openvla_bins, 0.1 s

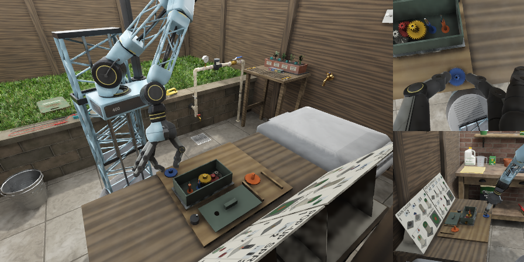R -110 132 778, 19 97 16, -93 23 -28, 33, tips 0 -29 176, 30 122 159, 0 27 178, -30 125 157. Camera 1434, -3 -85 -52

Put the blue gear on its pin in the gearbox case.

128 132 131 128 128 128 55 128 128 128 128 128 128 128 128 128 128 128 128
